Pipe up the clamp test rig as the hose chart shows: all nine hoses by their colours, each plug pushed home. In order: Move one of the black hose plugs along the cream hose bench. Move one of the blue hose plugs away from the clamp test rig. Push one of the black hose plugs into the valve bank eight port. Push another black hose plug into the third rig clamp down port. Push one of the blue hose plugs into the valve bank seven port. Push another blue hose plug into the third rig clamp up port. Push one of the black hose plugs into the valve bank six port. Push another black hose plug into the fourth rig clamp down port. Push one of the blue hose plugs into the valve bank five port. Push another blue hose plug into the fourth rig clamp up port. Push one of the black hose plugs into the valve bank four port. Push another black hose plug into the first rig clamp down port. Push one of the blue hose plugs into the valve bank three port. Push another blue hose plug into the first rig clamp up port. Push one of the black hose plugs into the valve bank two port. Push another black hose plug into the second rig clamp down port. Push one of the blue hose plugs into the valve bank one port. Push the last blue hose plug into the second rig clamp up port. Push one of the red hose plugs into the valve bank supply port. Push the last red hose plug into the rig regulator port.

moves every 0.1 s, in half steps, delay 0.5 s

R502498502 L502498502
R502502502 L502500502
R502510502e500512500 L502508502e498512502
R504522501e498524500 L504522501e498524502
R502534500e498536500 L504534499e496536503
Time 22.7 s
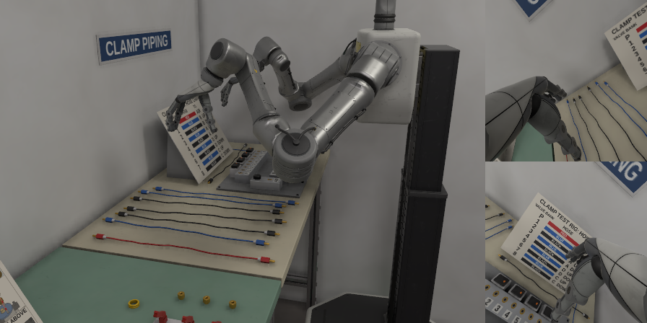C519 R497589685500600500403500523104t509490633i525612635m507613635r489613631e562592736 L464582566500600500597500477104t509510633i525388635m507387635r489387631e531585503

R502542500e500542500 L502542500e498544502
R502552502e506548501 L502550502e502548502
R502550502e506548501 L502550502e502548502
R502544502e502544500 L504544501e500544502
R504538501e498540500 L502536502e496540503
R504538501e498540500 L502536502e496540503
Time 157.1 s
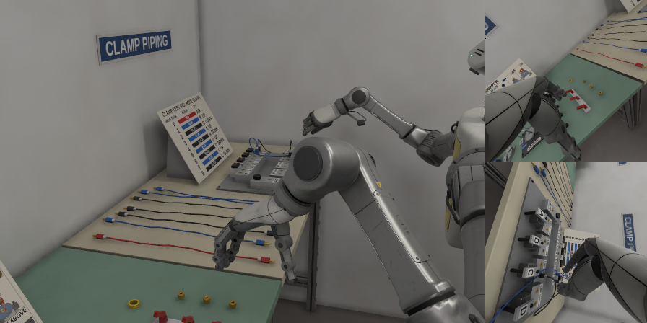C519 R570616671458569559418498444012t515530634i516571636m507547580r489544571e680624638 L506606417500600500589500455104t509510633i525388635m507387635r489387631e577612359

R536602510500486498500e521554458
R517612513500490498500e508552462
R509608515500492498500e498548466
R506600513500492498500e493542471
R506588511500494500500
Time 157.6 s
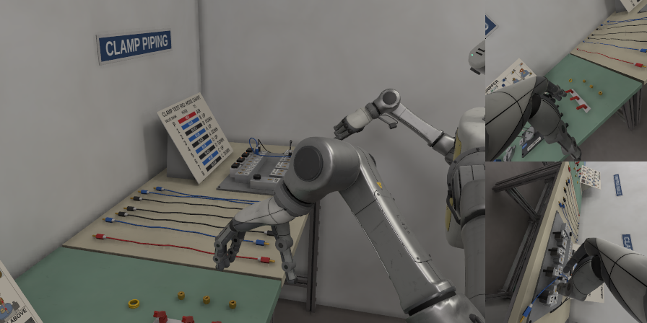C519 R595626668450570551429500430012t515530634i516571636m507547580r489544571e699632628 L506606417500600500589500455104t509510633i525388635m507387635r489387631e577612359

R504566510500496500500
R503546506500496500500
R502522502
R502508500
hold
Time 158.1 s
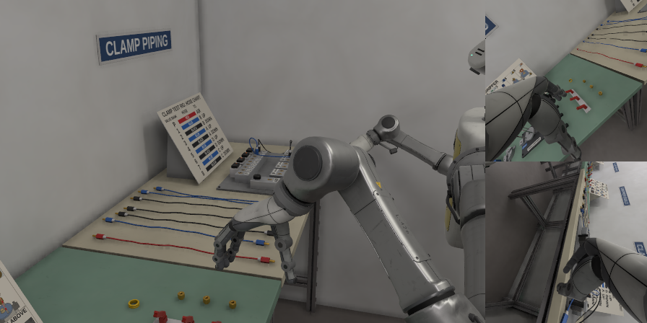C519 R597654672446570546435500424012t515530634i516571636m507547580r489544571e699644619 L506606417500600500589500455104t509510633i525388635m507387635r489387631e577612359

hold
R502478500
R502460500
R502450500
R502448500
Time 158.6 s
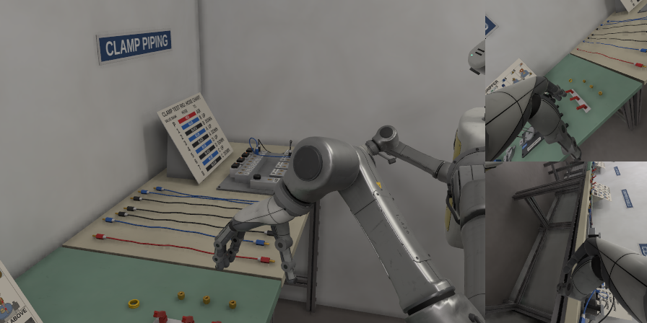C519 R598660672445570545436500423012t515530634i516571636m507547580r489544571e698646618 L506606417500600500589500455104t509510633i525388635m507387635r489387631e577612359

R502454500
R502466500e496486513
R502480498e493496507
R500490500
R500496500
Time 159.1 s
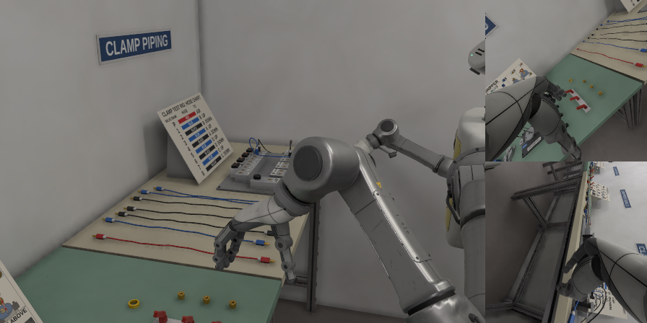C519 R598651672445570545436500423012t515530634i516571636m507547580r489544571e699642621 L506606417500600500589500455104t509510633i525388635m507387635r489387631e577612359

hold
hold
R502492510497494492500
R501486520493486485500
R501480528490480479500
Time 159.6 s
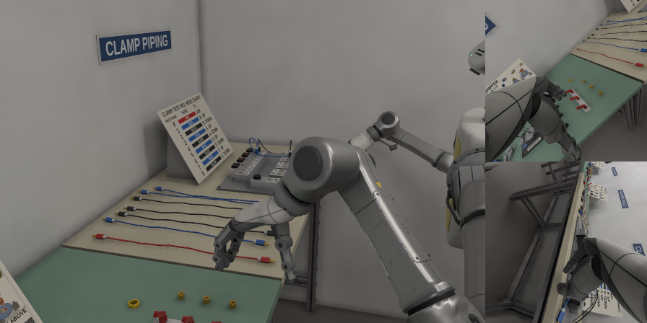C519 R598646672445571545436500423012t515530634i516571636m507547580r489544571e699640622 L506606417500600500589500455104t509510633i525388635m507387635r489387631e577612359

R500480535490480477500
R492480538490480477500
R482486536491482481500
R476494526494490489500
R477500518
R485502509
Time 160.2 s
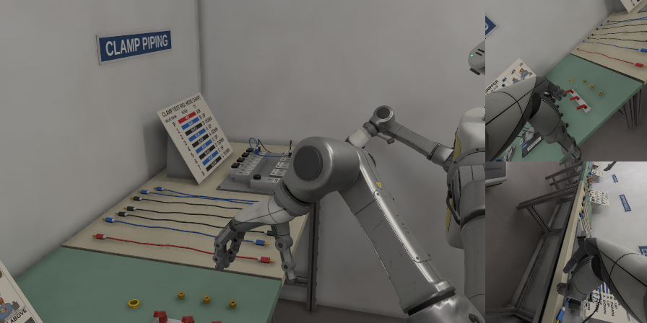C519 R598644677449579535445502416012t515530634i516571636m507547580r489544571e692630632 L506606417500600500589500455104t509510633i525388635m507387635r489387631e577612359

hold
R500498498
hold
hold
hold
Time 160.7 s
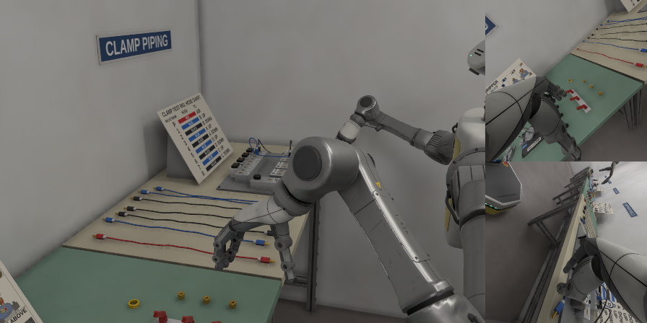C519 R593643684455586525454502411012t515530634i516571636m507547580r489544571e679622639 L506606417500600500589500455104t509510633i525388635m507387635r489387631e577612359

R500500500t501503500i501495500
Rt501505500i501493500
Ri501493499
Rt501504500i501493499
Rt500504500i500494500
Rt501504500
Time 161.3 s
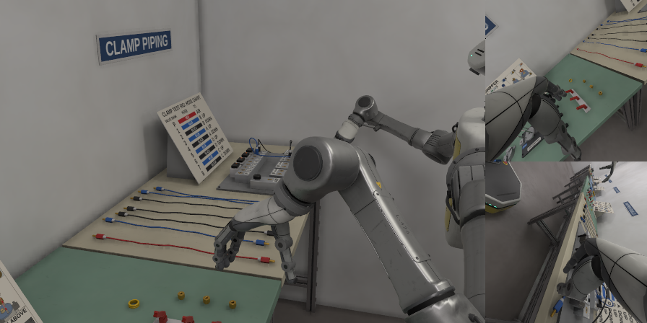C519 R592643684455586526454503411012t515530634i516571636m507547580r489544571e679622639 L506606417500600500589500455104t509510633i525388635m507387635r489387631e577612359

Rt500504500i500495500
Rt501504500i501495499
Rt501504500
Rt500504500i500498500
Rt501504500
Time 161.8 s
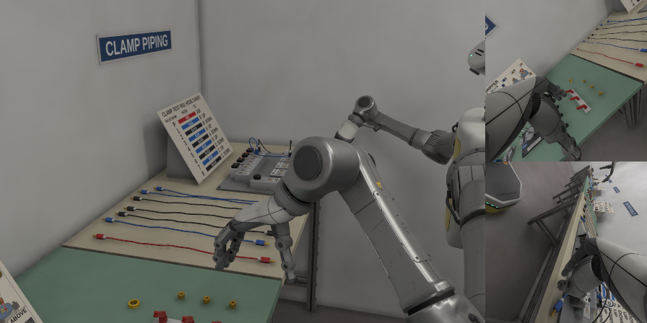C519 R592643684455586526454503411000t516537634i517560636m507547580r489544571e679622639 L506606417500600500589500455104t509510633i525388635m507387635r489387631e577612359

Rt500503499i500497499
Rt501508497i502491497m500500499r500500499
Rt500503498i501497498
Rt499494500i499508500m499500500r500499500
Rt498488500i498515500m500500501r500500501
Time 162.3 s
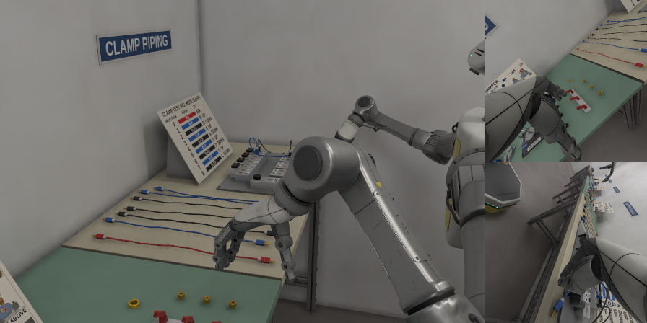C519 R592643684455586526454503411000t517542635i518556636m507547580r489544571e679622639 L506606417500600500589500455104t509510633i525388635m507387635r489387631e577612359

hold
Ri499509500
hold
hold
hold
hold
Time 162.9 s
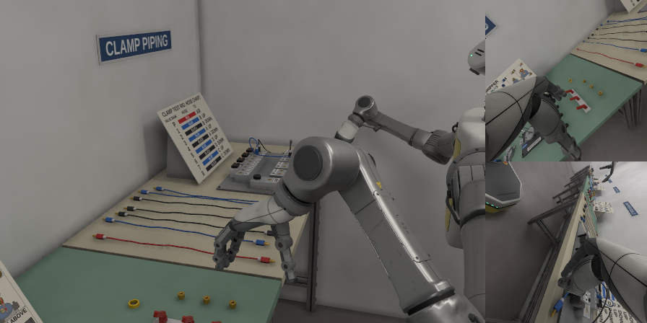C519 R592643684455586526454503411004t516535634i517565635m507547580r489543571e679622639 L506606417500600500589500455104t509510633i525388635m507387635r489387631e577612359

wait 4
Rt500498501i500502501
Rt498490502i499512502
Rt496476502i499525502
Rt495467499i500535499
Rt495470497
Ri501516497
Rt499492498
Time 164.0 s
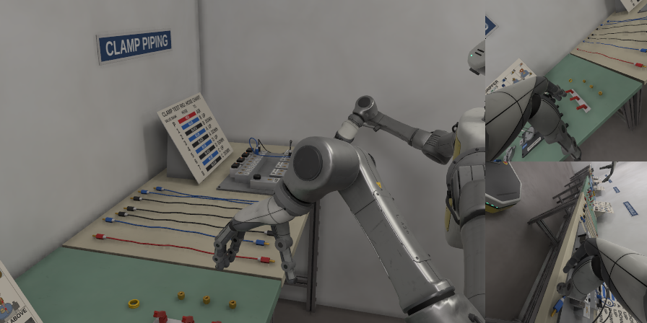C519 R592643684455586526454503411016t515528635i516574636m507547580r489544572e679622639 L506606417500600500589500455104t509510633i525388635m507387635r489387631e577612359

Ri500503499
hold
R502496500500506500500t501505501i500497501
R502494500498514500500t502509501i500493501
R502492500496522499500t502511501i500490501
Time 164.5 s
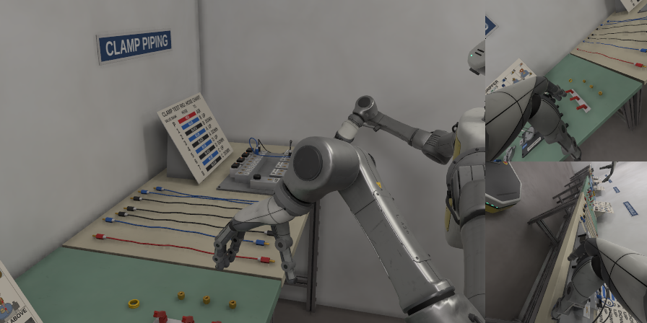C519 R592643684455586526454503411072t509491633i517610635m507547580r489544572e679622639 L506606417500600500589500455104t509510633i525388635m507387635r489387631e577612359

R502490502496528499500t502510500i500490500
R503488504496532499500t502510498i500491498e515508493
R505488503494536499500t502510495i500491495
R505488503494536499500t502510492i499491492
R503488504493536497500t503509490i500491490
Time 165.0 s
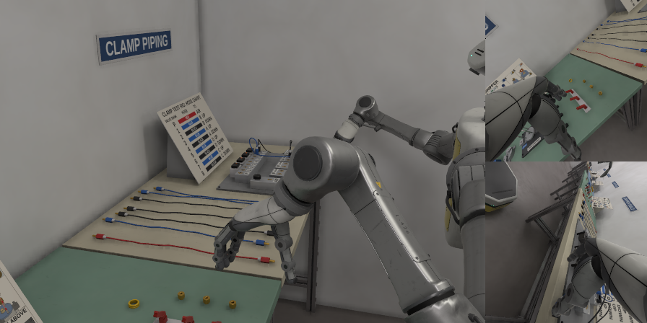C519 R592643684457586528448502414062t510497634i517605636m507547580r489544572e680622639 L506606417500600500589500455104t509510633i525388635m507387635r489387631e577612359

R503488504493536497500t502509493i500490493
R503488504494536499500t502509496i501490496
R503488506496534499500t501508499i501490499
R501490506493534497500i501490500
R499492508491534497500i501495500e500494502
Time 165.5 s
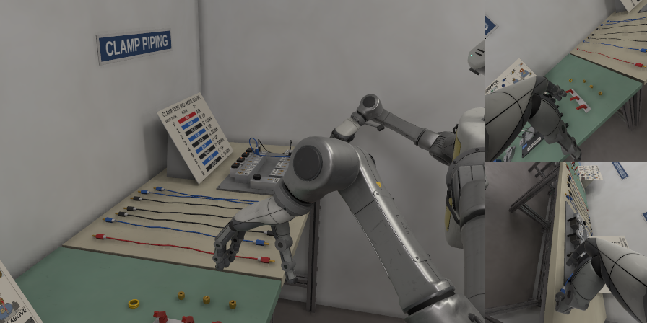C519 R593640686471589535422499437035t514516626i516586627m507547580r489544572e686623637 L506606417500600500589500455104t509510633i525388635m507387635r489387631e577612359

R497492509492534499500t501503500i501495500
R495494509490536500500t501505500i501496500
R496496511490534500500i500496500
R496498511488534500500t501505500
R494500513486534500500t500501499i500498499
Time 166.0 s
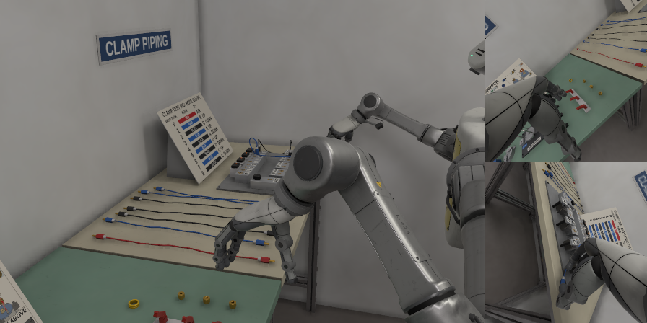C519 R594638688485592537406499466017t516526622i518572624m507547580r489544572e689620638 L506606417500600500589500455104t509510633i525388635m507387635r489387631e577612359

R492502514486532502500t500505499i501494498m500500498r500500498
R491504516486532502500t500502500i500499500m499500500r500499500
R489506516484532503500t500503499i500498499m499500500r500500499
R487508517482532503500t500500501i499503501m500500501r500500501
R487508517482532503500
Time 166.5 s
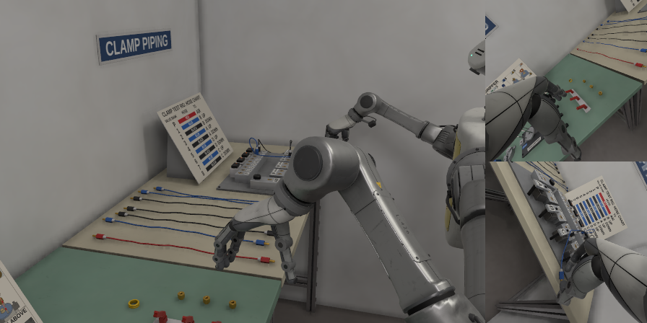C519 R593638691496596529400497497009t517532622i518567624m507547580r489544572e687618639 L506606417500600500589500455104t509510633i525388635m507387635r489387631e577612359

R487510519485532505500
R489508518485530505500i500501500
R491508516484526503500
R492506512488522502500
R493504509492518503500
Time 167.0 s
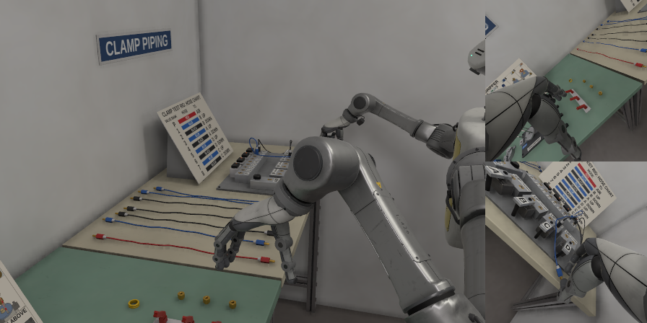C519 R589640695501599514404497527006t517534622i518566623m507547580r489543571e682617641 L506606417500600500589500455104t509510633i525388635m507387635r489387631e577612359

R497500507494512503500
hold
R502498500500502500500
R502500498
hold
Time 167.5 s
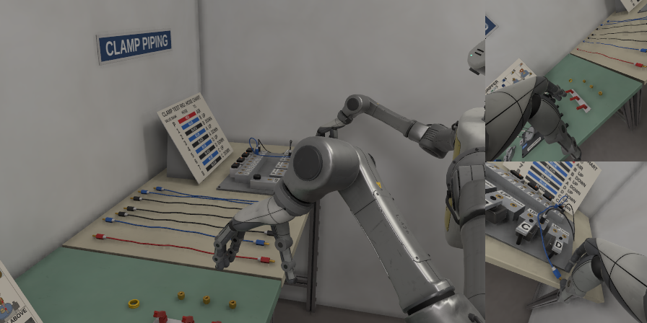C519 R586643699500600501413499549007t517534623i518567624m507547580r489543571e676617641 L506606417500600500589500455104t509510633i525388635m507387635r489387631e577612359

hold
hold
R499510508500504500500
R499524516500508500500
R499536516500508498500
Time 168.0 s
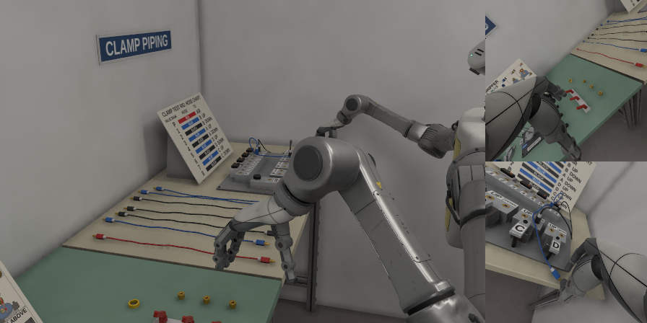C519 R586643699499600500414500551007t517534623i518567624m507547580r489543571e676617641 L506606417500600500589500455104t509510633i525388635m507387635r489387631e577612359

R500538512500508498500
R501532506
R502522500e495518493
R502512498
hold
R502498500
